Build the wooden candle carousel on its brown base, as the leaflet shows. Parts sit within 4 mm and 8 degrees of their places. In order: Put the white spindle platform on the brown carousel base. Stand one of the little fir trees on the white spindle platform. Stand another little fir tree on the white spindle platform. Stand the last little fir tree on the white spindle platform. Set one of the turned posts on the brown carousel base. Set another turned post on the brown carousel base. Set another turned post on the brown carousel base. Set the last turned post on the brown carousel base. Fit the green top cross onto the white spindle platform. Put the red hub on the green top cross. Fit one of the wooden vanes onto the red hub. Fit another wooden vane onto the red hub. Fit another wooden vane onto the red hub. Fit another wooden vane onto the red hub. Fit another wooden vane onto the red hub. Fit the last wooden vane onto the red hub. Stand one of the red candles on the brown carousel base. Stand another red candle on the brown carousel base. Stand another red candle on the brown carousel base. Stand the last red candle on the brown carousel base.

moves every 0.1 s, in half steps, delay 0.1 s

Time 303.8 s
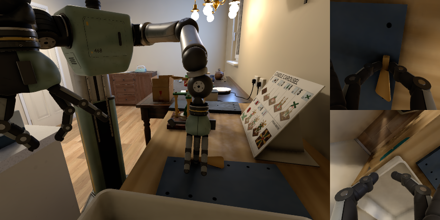C519 R446537319500600500573500569022t500479645i523602629m500519647r477602629e376452338 L523586369494599487520514597008t500515645i523401633m500489647r477401633e524481446

L501498503t500494498i500505504m500510496r500505504
L501498503i500503502r500505504
Li500501501r500506504
Lt500494498r500504503
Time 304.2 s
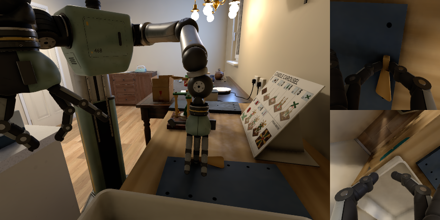C519 R446537319500600500573500569022t500479645i523602629m500519647r477602629e376452338 L523586369494599487520514597008t500515645i523410639m500490647r477407637e524481446

L500496504
L500486504i500499499r500503502
L501476503r500501500
L499468502
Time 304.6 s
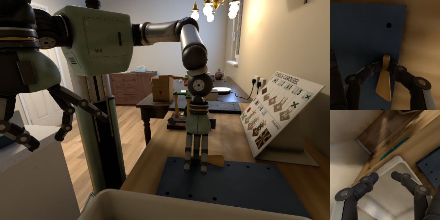C519 R446537319500600500573500569022t500479645i523602629m500519647r477602629e376452338 L523584369494599487520514597008t500515645i523409638m500490647r477410639e525481447

L497464505500502500500i500502501r500501500
L494458517500508500500i500504502r500504502
L492452533500516500500r500506503
L483448555500532500500i500504502r500506503
